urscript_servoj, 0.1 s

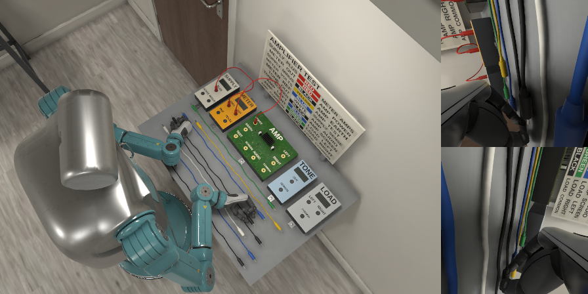R joints 13 29 -54 108 -41 -100 28, 380 -301 13, 2 -85 -53, 100 3 -1, 6, tips 15 32 124, 15 62 125, 7 44 74. L joints 11 10 -54 99 -54 -103 23, 371 200 14, 0 84 -54, -100 1 0, 6, tips 15 -32 124, 16 -62 125, 7 -44 74. Torso joints 341. Base. Camera 156 -425 1348, 21 30 -93, 81 -58 0
servoj([0.2245, 0.5135, -0.9503, 1.8782, -0.7181, -1.7493, 0.4929]) # right
rq_move(238) # right
set_thumb([0.015, 0.032, 0.124]) # right
set_index([0.015, 0.062, 0.125]) # right
set_middle([0.007, 0.044, 0.074]) # right
servoj([0.1930, 0.1753, -0.9427, 1.7275, -0.9505, -1.7982, 0.3969]) # left
rq_move(240) # left
set_thumb([0.015, -0.032, 0.124]) # left
set_index([0.016, -0.062, 0.125]) # left
set_middle([0.007, -0.044, 0.074]) # left
set_torso([0.341])
set_base([0.000, 0.000, 0.0000])

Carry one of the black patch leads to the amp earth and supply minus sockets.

servoj([0.2200, 0.5126, -0.9523, 1.8698, -0.7236, -1.7450, 0.5030]) # right
rq_move(241) # right
set_thumb([0.015, 0.032, 0.125]) # right
set_index([0.015, 0.063, 0.125]) # right
set_middle([0.006, 0.044, 0.074]) # right
servoj([0.1920, 0.1740, -0.9419, 1.7133, -0.9520, -1.7914, 0.4084]) # left
set_thumb([0.015, -0.033, 0.124]) # left
set_index([0.015, -0.062, 0.125]) # left
